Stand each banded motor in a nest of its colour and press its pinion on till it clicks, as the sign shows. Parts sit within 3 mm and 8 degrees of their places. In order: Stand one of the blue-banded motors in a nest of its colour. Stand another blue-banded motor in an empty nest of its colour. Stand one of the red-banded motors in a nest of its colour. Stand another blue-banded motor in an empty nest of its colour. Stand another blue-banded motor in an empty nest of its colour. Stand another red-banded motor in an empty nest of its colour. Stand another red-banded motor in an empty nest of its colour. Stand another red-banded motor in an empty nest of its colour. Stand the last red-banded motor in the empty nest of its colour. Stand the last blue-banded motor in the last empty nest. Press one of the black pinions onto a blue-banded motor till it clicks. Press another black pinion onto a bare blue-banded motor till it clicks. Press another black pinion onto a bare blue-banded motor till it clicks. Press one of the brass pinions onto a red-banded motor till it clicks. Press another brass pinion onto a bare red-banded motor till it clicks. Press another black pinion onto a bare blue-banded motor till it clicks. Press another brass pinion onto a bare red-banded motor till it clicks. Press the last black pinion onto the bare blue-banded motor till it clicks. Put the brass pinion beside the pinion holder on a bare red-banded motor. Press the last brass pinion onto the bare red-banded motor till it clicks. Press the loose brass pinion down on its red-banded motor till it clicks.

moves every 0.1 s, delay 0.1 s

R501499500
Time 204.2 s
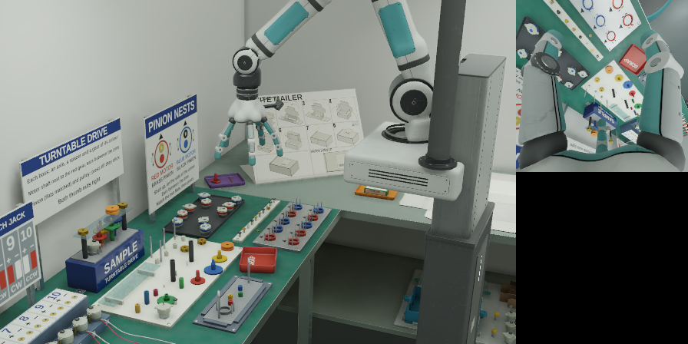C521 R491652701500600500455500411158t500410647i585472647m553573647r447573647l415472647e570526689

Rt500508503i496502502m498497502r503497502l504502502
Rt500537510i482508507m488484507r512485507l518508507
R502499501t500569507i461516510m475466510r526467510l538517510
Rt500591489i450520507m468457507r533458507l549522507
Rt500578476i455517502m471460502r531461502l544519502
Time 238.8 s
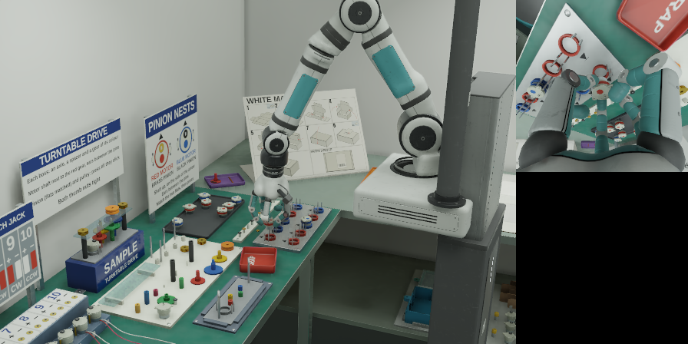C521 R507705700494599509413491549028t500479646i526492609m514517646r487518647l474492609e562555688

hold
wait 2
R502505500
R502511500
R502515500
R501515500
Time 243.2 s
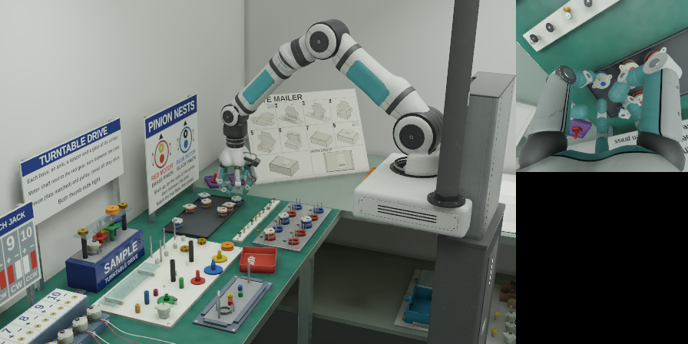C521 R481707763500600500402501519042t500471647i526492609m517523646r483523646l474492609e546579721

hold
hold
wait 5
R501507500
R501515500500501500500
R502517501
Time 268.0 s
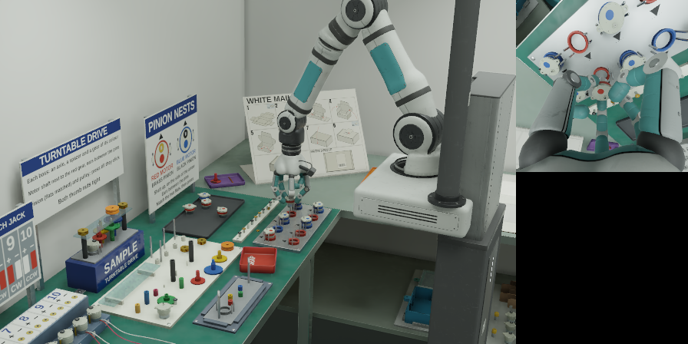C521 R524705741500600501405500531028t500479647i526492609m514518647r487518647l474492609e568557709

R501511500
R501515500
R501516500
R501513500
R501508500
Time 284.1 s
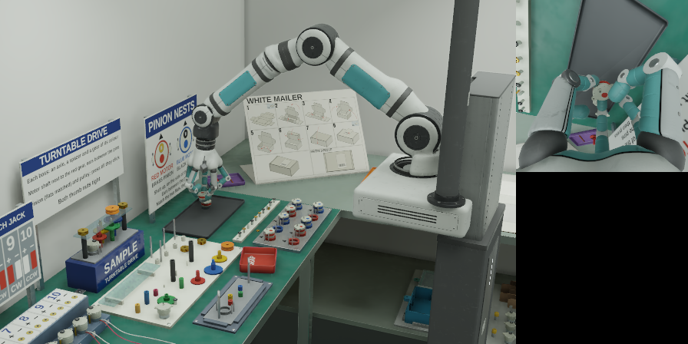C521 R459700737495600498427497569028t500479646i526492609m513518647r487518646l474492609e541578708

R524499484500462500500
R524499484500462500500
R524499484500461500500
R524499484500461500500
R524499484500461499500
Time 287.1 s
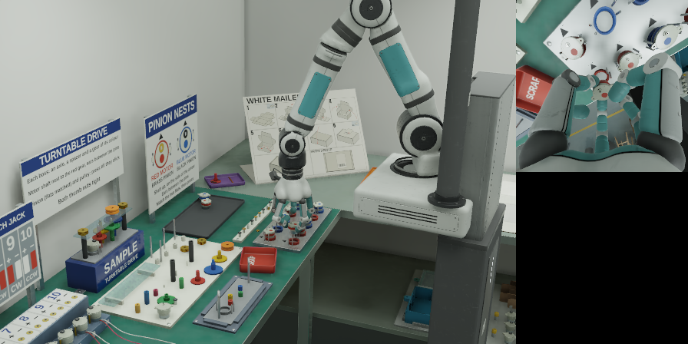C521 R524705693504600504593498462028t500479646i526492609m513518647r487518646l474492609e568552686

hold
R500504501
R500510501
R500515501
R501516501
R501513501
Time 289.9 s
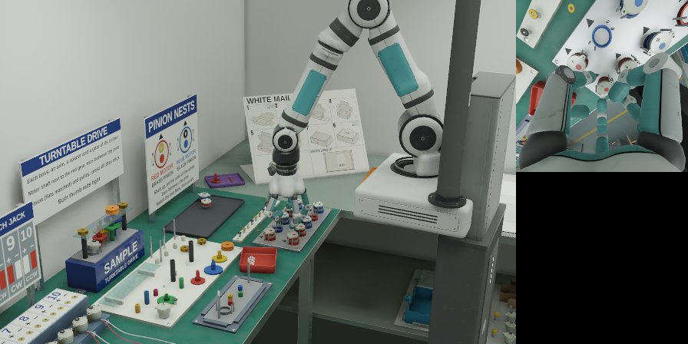C521 R517702699504600502580498440041t500472647i526492609m517523647r483523646l474492609e566553690

R471499532500537500500
R471499531500537501500
R471499531500537501500
R471499531501537501500
R471499531501538501500
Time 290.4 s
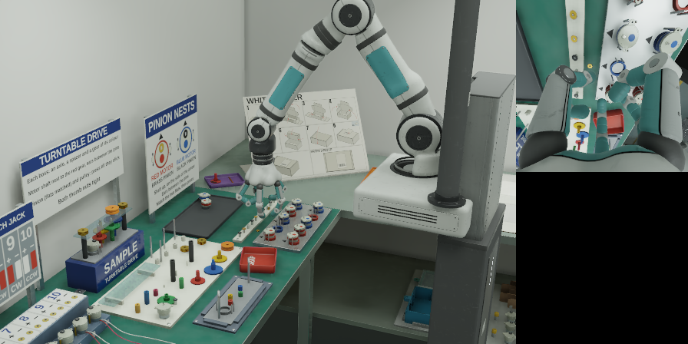C521 R500702716504600499524498403041t500472647i526492609m517523647r483523646l474492609e557560698

R471499531501538501500
R471499531501537501500
R471499531501537501500
R471499531501537501500
R471500531501538501500
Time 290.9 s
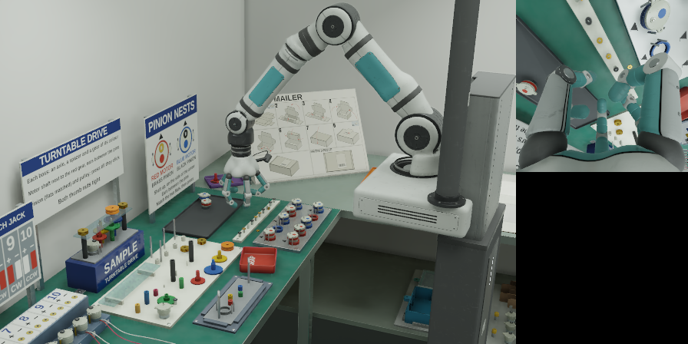C521 R484702732502600498456499410041t500472647i526492609m517523647r483523646l474492609e549569706

R472500531501538501500
R472499531501537501500
R471498530501537501500
R471499531501537500500
R472500530501536500500
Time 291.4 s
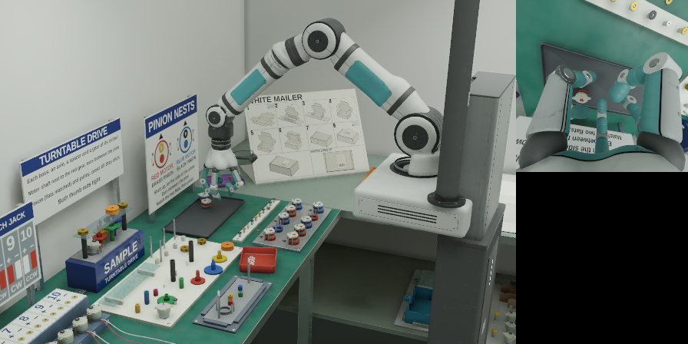C521 R467702748500600499409500459041t500472647i526492609m517523647r483523646l474492609e541581714

R476505525501531501500
R482510519501525501500
R491512511501515501500
R498510504500507500500
hold
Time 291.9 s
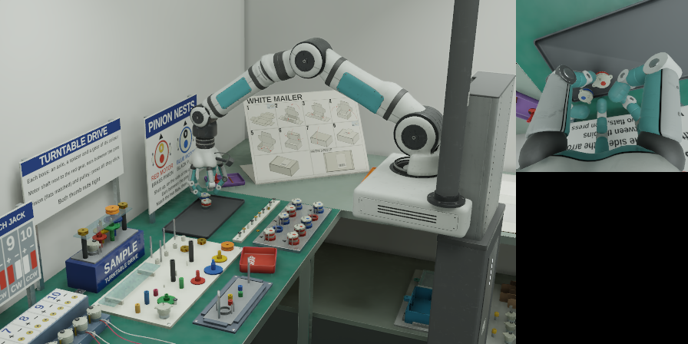C521 R457707758500600500400500502041t500472647i526492609m517523647r483523646l474492609e535592718

hold
R501499500m499500500
hold
hold
hold
R501507499
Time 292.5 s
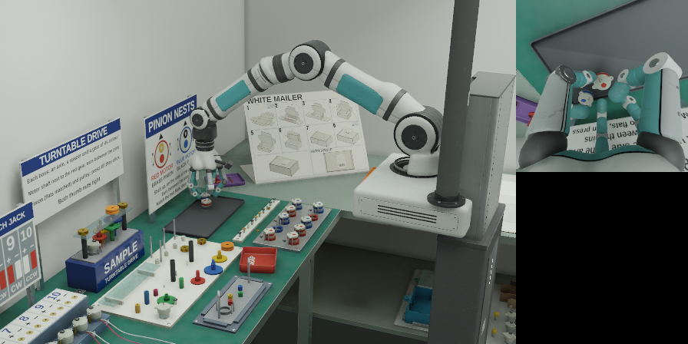C521 R457708758500600500400500503041t500472647i526492609m517523647r483523646l474492609e535593718

R501515499
R501517500
R501512501
R502507500
hold
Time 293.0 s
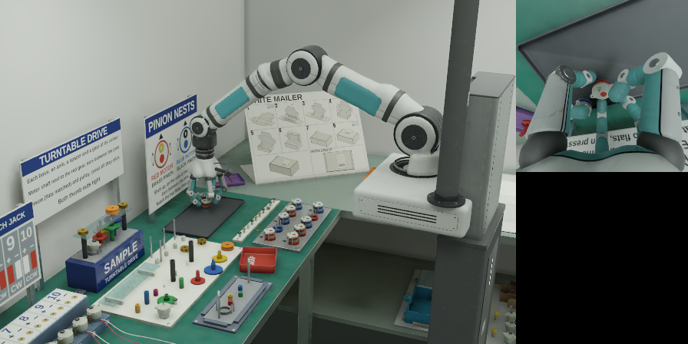C521 R457715758500600500400500503041t500472647i526492609m516523647r483523646l474492609e534596719

hold
hold
Rt500508500m497495500r504495500
hold
Rm497496500
Rr501498500
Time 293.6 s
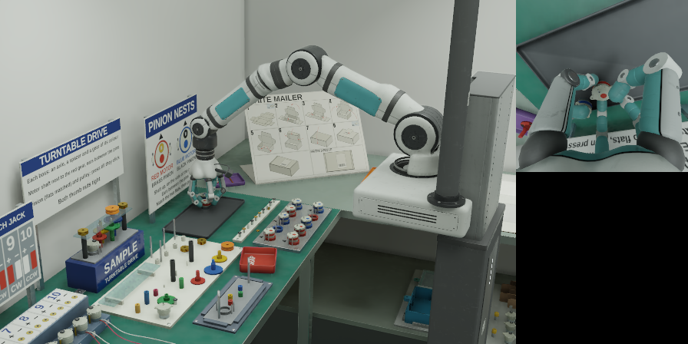C521 R457715758500600500400500503030t500478647i526492609m514519647r486519647l474492609e534596719

Rt500503499r501498500
Rt500504499m498498499r502497500
Rt500506498m497497499r503496500
Rt500506498m497496498r503495499
Rt500506497m496495498r504494498
Rt500506497r504494496
hold
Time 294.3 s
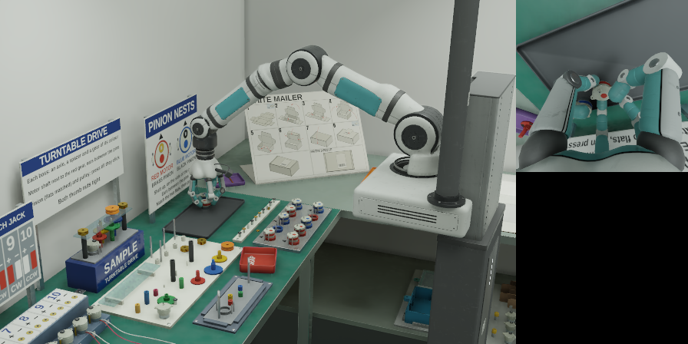C521 R457715758500600500400500503028t500479647i526492609m513519647r487518648l474492609e534596719

hold
R501492500
R501485500
R502475500500502501500
R505470499500506501500
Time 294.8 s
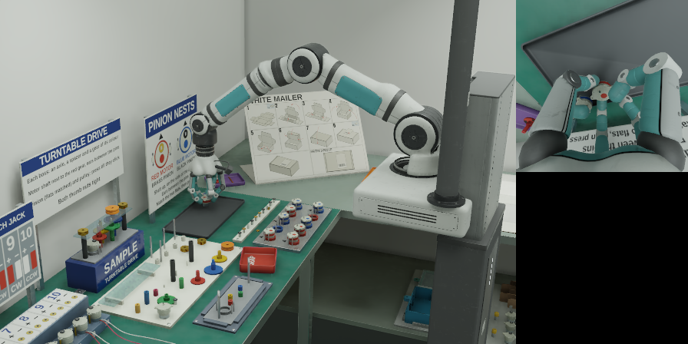C521 R457709758500600500400500504028t500479647i526492609m513518647r487518647l474492609e535593718

R513472497500514500500
R522480494500522499500
R528488493500530500500
R530494492500535500500
R532498491500537500500
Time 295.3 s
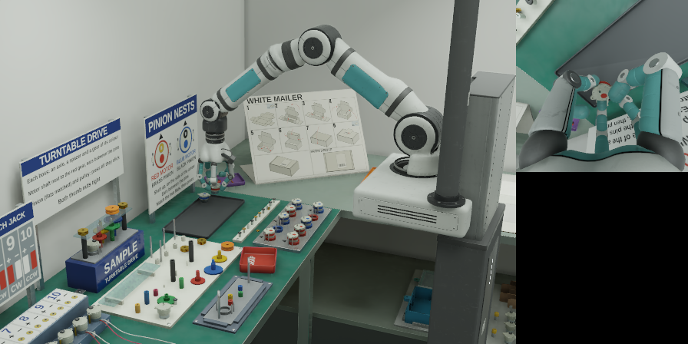C521 R468700755500600500411500546028t500479647i526492609m513518647r486518647l474492609e543579715

R532499491500537500500
R532499491499538500500
R532499491499538500500
R532499491500538499500
R531499491500538499500
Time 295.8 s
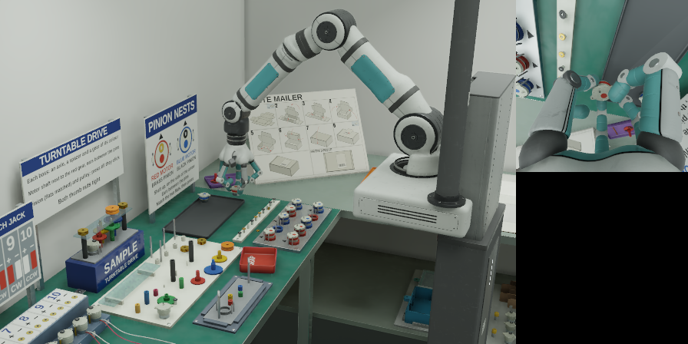C521 R485700750500600500462500592028t500479647i526492609m513518647r486518647l474492609e551569713

R531499491500538500500
R531499492500538500500
R532499492500538500500
R532499491500538500500
R532499490500537500500
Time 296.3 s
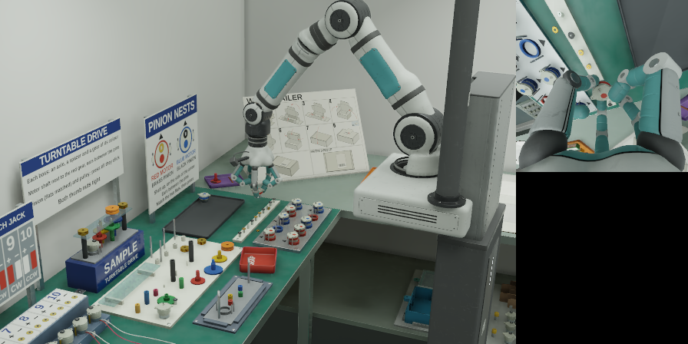C521 R501700745500600500531500595028t500479647i526492609m513518647r486518647l474492609e560562710

R531499491500537500500
R531499492500538500500
R532499491499538499500
R532499491499538500500
R531499491500538500500
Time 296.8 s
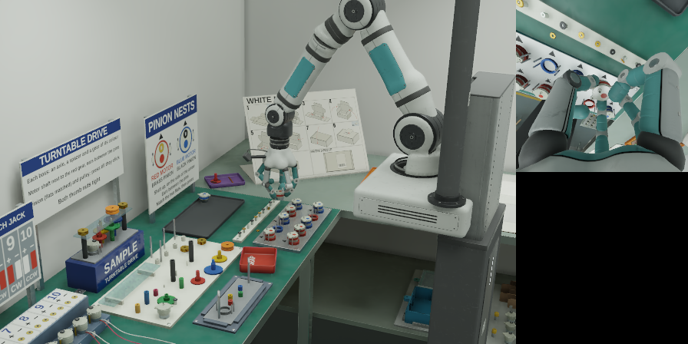C521 R518700741500600500585500553028t500479647i526492609m513518647r486518647l474492609e569556707

R531499491500538499500
R531500491500538499500
R531500491500536500500
R531500491500534500500
R528503492500528500500
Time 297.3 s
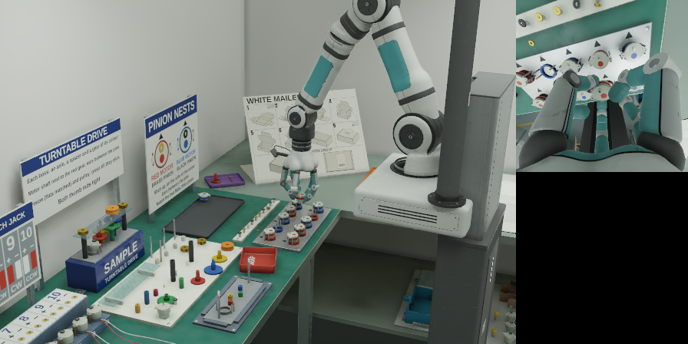C521 R534700736500600500599500488028t500479647i526492609m513518647r486518647l474492609e577551704

R523508493500520499500
R514510496500511499500
R505509499
R501505500
hold
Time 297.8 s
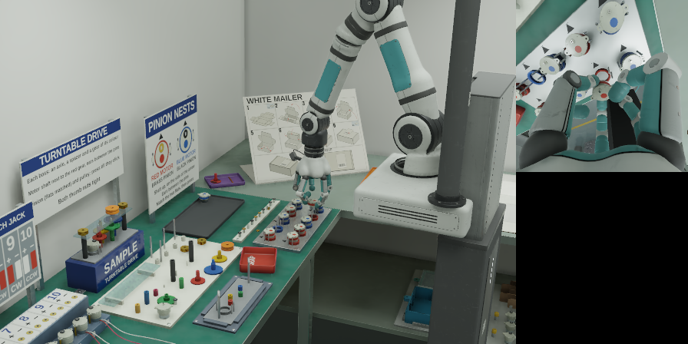C521 R540705734501600500595499469028t500479647i526492609m513518647r486518647l474492609e577552705

hold
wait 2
R501506501500499501500
R500512501
R501516501500499500500
R500516501
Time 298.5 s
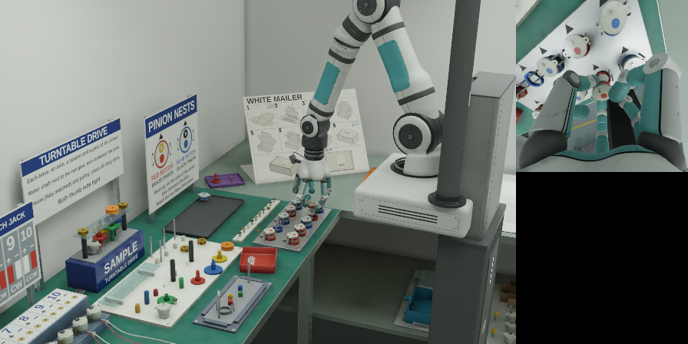C521 R540708735500600500595500470028t500479647i526492609m513518647r486518647l474492609e573554708

R501513500
R501508499
hold
R501500500
hold
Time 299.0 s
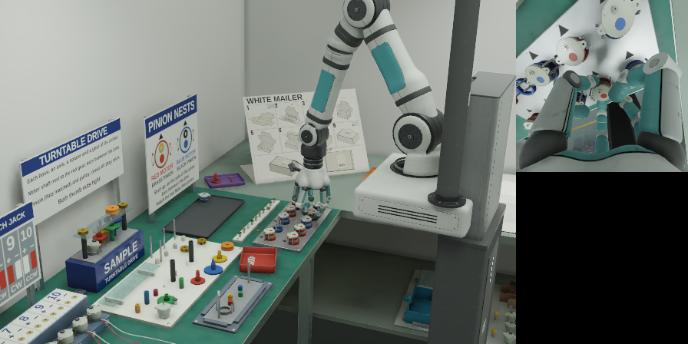C521 R540713735500600500596500471028t500479647i526492609m513518647r486518647l474492609e570556711

hold
Rt500490500m503504500r497504500
Rt500488498m505507500r495507500
Rt500490497m504506499r496507499
Rt500494500m503504500r497504500
Rt500501501m501500500r500501500
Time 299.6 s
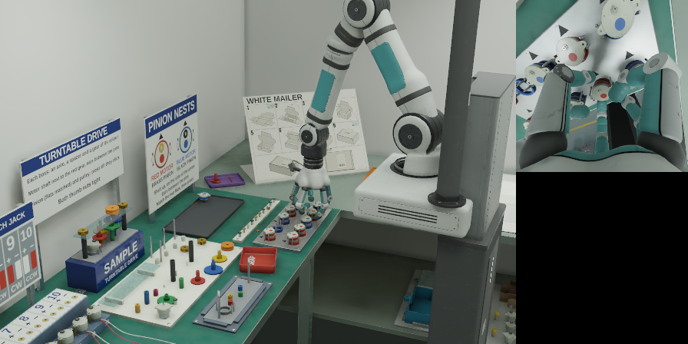C521 R540713735500600500596500471044t500469645i526492609m517524646r483524646l474492609e570556711

Rt500503502m500499500r501499500
Rm499499500
hold
Rt500501500
hold
hold
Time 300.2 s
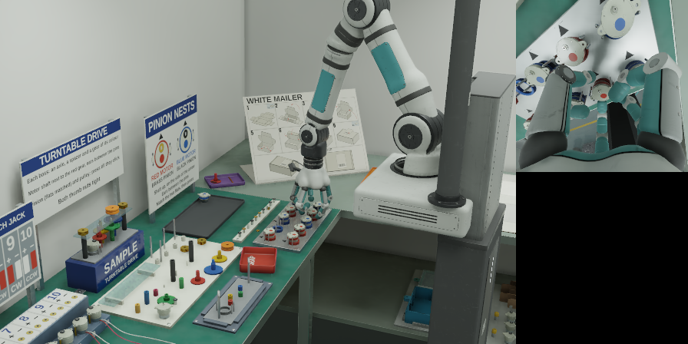C521 R540713735500600500596500471042t500471647i526492609m517523647r483523646l474492609e570556711

R501493500
R501486500500499500500
R499480501500495500500
R495478502499490501500
R488481506499482501500
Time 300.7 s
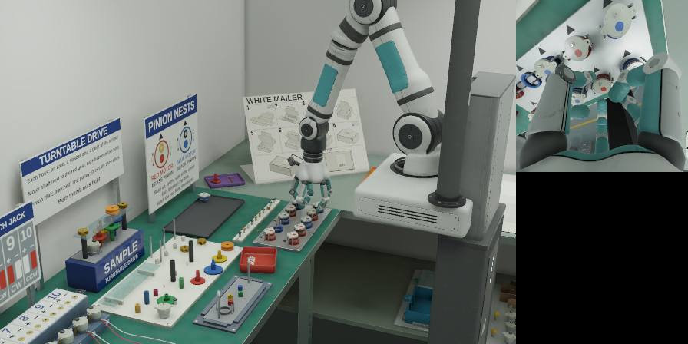C521 R539706735500600500598500478042t500471647i526492609m517523647r483523646l474492609e575553707

R483487509499476500500
R479493510498470500500
R477497510498466500500
R477498511498463500500
R477499511498462499500
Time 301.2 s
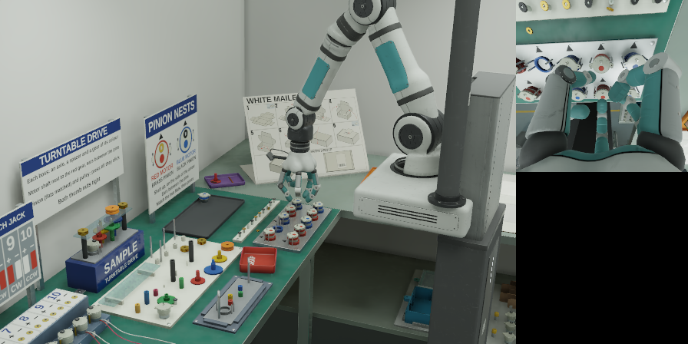C521 R528702740501600497594500533042t500471647i526492609m517523647r483523646l474492609e572555708

R478499511498462499500
R478499510498462499500
R477499510498462499500
R477500510498462499500
R477500511498462498500
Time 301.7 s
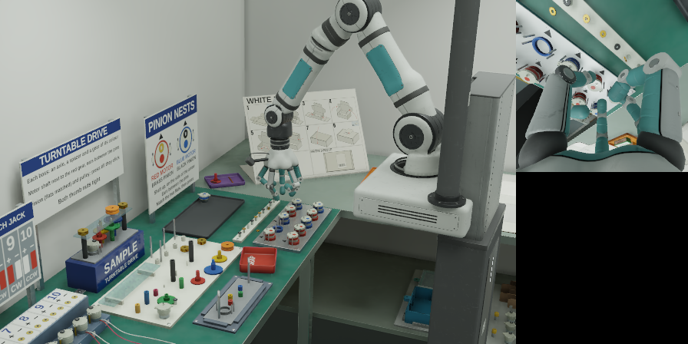C521 R515702745507600496550500587042t500471647i526492609m517523647r483523646l474492609e563560712

R478499510499462498500
R478499510500462498500
R478499510500462498500
R477499510500462498500
R477499510500462498500
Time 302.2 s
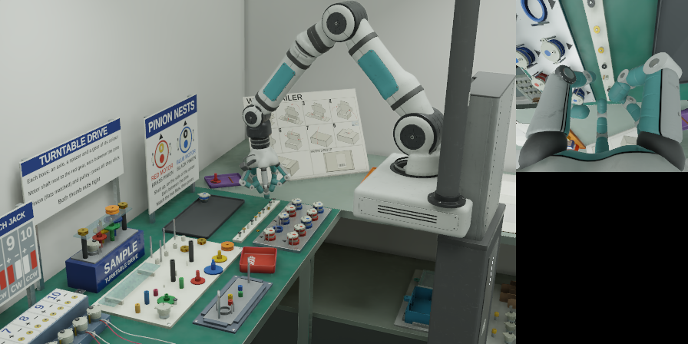C521 R502702751513599502482501598042t500471647i526492609m517523647r483523646l474492609e555567713

R478499510500462498500
R478499509501461498500
R478499510501462499500
R478500510501462499500
R478499510502462499500
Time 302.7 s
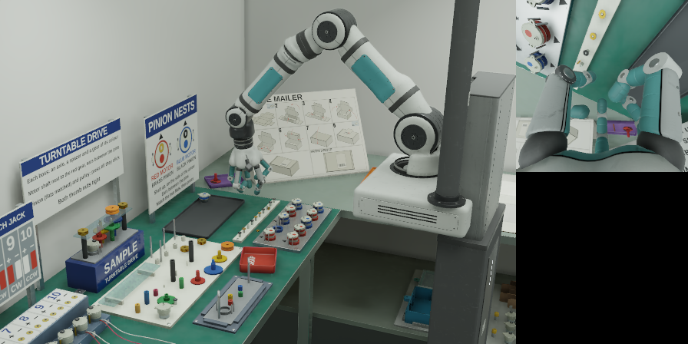C521 R490702756512599512422502563042t500471647i526492609m517523647r483523646l474492609e549572713

R478499509502462499500
R478499510502462500500
R478499510503462500500
R479499510503461500500
R479499510502461500500
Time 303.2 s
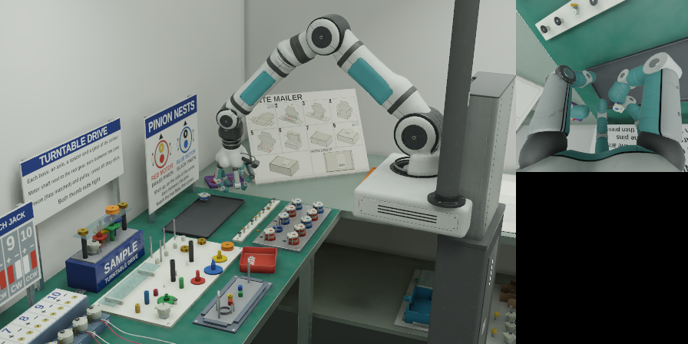C521 R477702761501598521400502497042t500471647i526492609m517523647r483523646l474492609e546575713

R479499511502462501500
R479499511503462501500
R479499511503462501500
R479499510502462502500
R478499511501464502500
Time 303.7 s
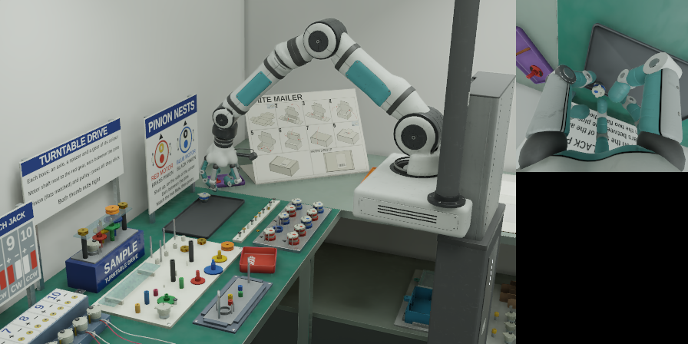C521 R464702767485597520426502433042t500471647i526492609m517523647r483523646l474492609e544578716

R479500511501468502500
R481504510501474502500
R485509508501481501500
R491510505501489501500
R497509502501495501500
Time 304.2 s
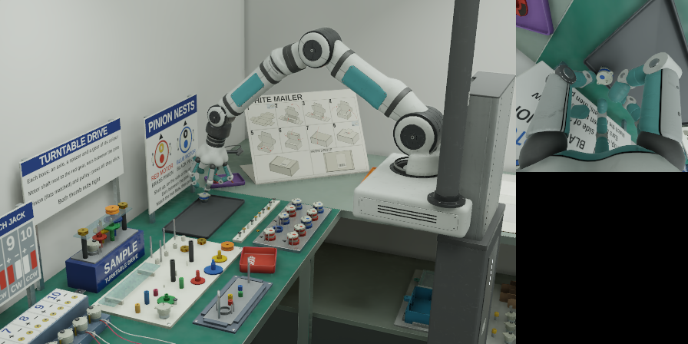C521 R455706771476596513460502408042t500471647i526492609m517523647r483523646l474492609e541585721

hold
hold
hold
hold
hold
R501508500
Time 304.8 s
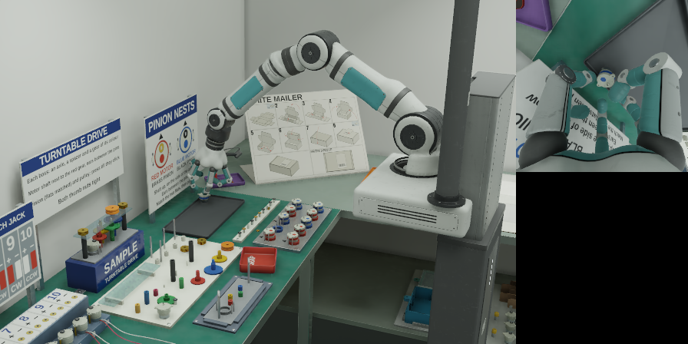C521 R455707771475596513461502408042t500471647i526492609m517523647r483523646l474492609e541586721

R501515500
R501517500
R501513500
hold
R501502500
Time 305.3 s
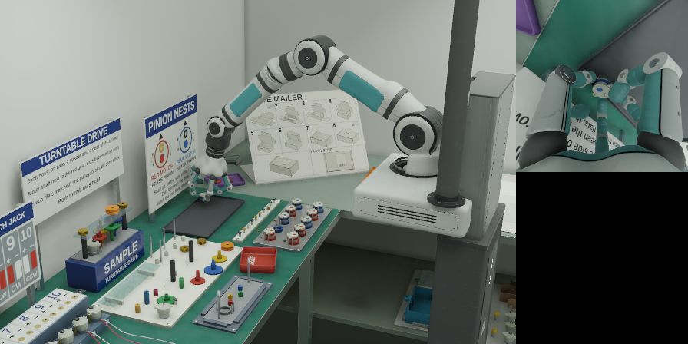C521 R455714771476596513461502408042t500471647i526492609m517523647r483523646l474492609e539590722

R501499500
hold
Rt500508500m497495500r504495500
hold
hold
Rm498498500
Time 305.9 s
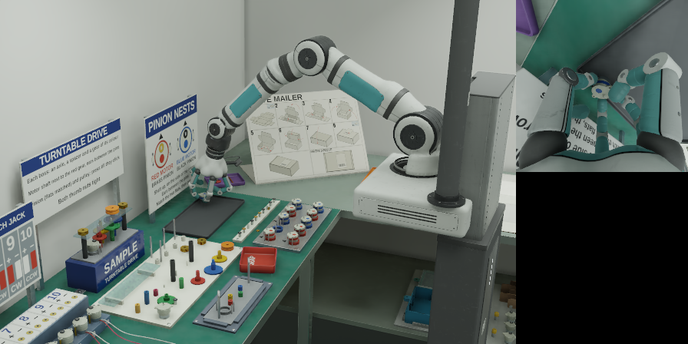C521 R455714771476596513461502408032t500478647i526492609m514520647r486520647l474492609e539590722

Rt500503500m498498500r501497500
Rt500504499m498497499r502496500
Rt500505499m497496499r503495499
Rt500506498m497495498r504494498
Rt500506497m496495497r504494497
Rt500507496m496495497r504493496
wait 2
R501493500
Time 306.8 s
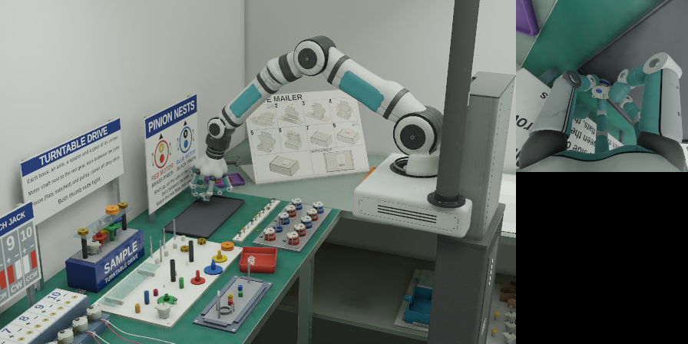C521 R455714771476596513461502408028t500479647i526492609m513518647r486518647l474492609e539590722

R501485500
R502475499500502500500
R506469495499505500500
R515472485500513500500
R525480475500521500500
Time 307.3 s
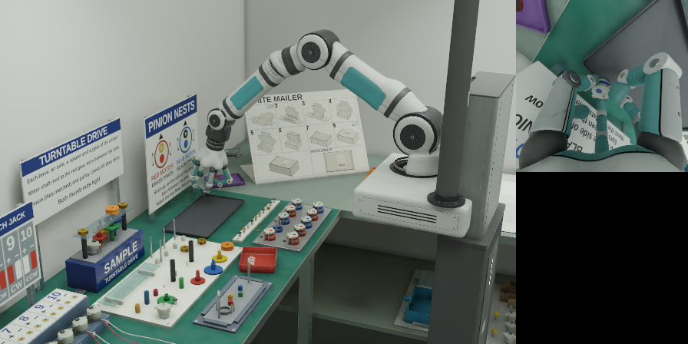C521 R456704770476596514456502410028t500479647i526492609m513518647r486518647l474492609e543581718

R531490467500526500500
R534496464500528500500
R536500463500529500500
R536499464499530500500
R536499463499530500500
